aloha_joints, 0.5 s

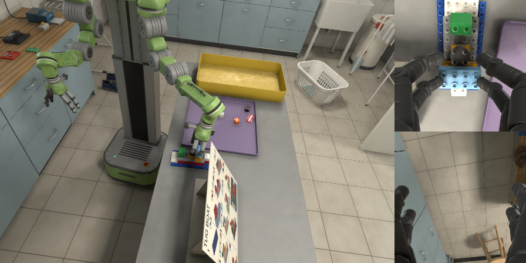R joints -5 -38 96 59 109 160 24, 427 -166 107, 0 0 -100, 0 100 0, 126, tips 18 -74 147, 18 74 147, -18 74 147, -18 -74 147. L joints 45 29 57 15 62 -137 20, 485 547 101, 4 -19 -98, -98 -18 0, 41, tips 18 28 147, 18 -28 147, -18 -32 147, -18 32 147. Torso joints 738. Base. Camera 1300 673 1044, -69 -11 -71, -24 97 8
[0.789, 0.515, 0.996, 0.259, 1.078, -2.397, 0.343, 0.32, 0.018, 0.028, 0.147, 0.018, -0.028, 0.147, -0.018, -0.032, 0.147, -0.018, 0.032, 0.147, -0.087, -0.658, 1.667, 1.033, 1.910, 2.792, 0.426, 1.00, 0.018, -0.074, 0.147, 0.018, 0.074, 0.147, -0.018, 0.074, 0.147, -0.018, -0.074, 0.147, 0.738, 0.000, 0.000, 0.000]

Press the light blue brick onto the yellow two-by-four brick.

[0.786, 0.503, 0.976, 0.278, 1.059, -2.370, 0.325, 0.33, 0.018, 0.029, 0.147, 0.018, -0.029, 0.147, -0.018, -0.007, 0.140, -0.018, 0.008, 0.139, -0.087, -0.657, 1.667, 1.033, 1.910, 2.792, 0.426, 1.00, 0.018, -0.074, 0.147, 0.018, 0.074, 0.147, -0.018, 0.074, 0.147, -0.018, -0.074, 0.147, 0.738, 0.000, 0.000, 0.000]
